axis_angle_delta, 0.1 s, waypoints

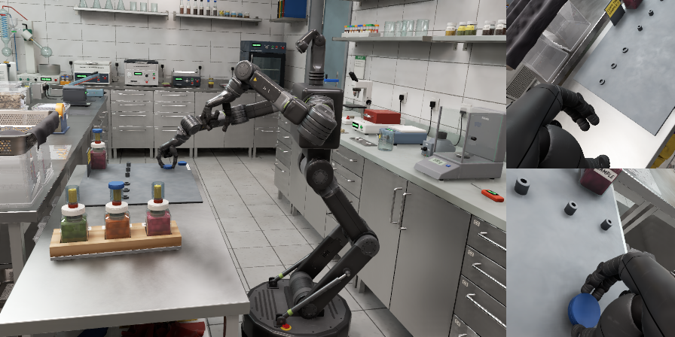R 632 -135 30, 0 0 -100, 97 -26 0, 36, tips 15 20 124, 24 70 125, 6 71 125, -10 40 61, -21 40 55. L 405 341 302, 0 0 -100, -97 24 0, 37, tips 15 -21 125, 24 -73 125, 7 -73 125, -10 -40 66, -21 -39 59. Base. Camera 392 1913 585, -7 -96 -26, -100 6 5

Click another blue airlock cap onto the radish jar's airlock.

right position: 0.0 0.0 1.7; rotation: 0.47 -0.80 0.37 0.1; gripper: 2.2; thumb: 0.1 1.4 -0.3; index: -0.1 -0.8 -0.2; middle: 0.0 -0.7 -0.2; ring: 0.0 0.0 -0.2; little: 0.0 0.1 -0.2
left position: -0.1 0.0 0.0; rotation: -0.12 -0.33 0.94 0.5; gripper: 3.8; thumb: 0.0 0.0 0.0; index: 0.0 -0.1 0.0; middle: 0.0 0.0 -0.1; ring: 0.0 0.0 0.0; little: 0.1 0.0 0.0
base: 0.0 0.0 0.0
